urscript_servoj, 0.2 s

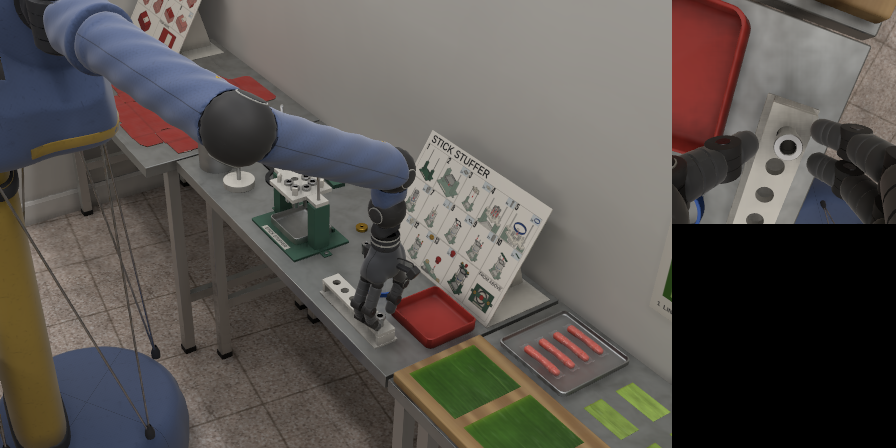R joints 92 78 -123 100 -60 -5 -91, 567 -663 71, -1 1 -100, -93 -37 0, 41, tips 0 -32 177, 15 31 178, -15 31 178. Torso joints 813. Base. Camera -200 -2009 1330, 36 75 -56, 90 -43 1
servoj([1.6105, 1.3583, -2.1507, 1.7477, -1.0392, -0.0826, -1.5862])
rq_move(187)
set_thumb([0.000, -0.032, 0.177])
set_index([0.015, 0.031, 0.178])
set_middle([-0.015, 0.031, 0.178])
set_torso([0.813])
set_base([0.000, 0.000, 0.0000])

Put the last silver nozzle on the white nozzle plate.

servoj([1.6051, 1.3586, -2.1506, 1.7467, -1.0289, -0.0863, -1.5878])
set_base([0.000, 0.000, -0.0001])
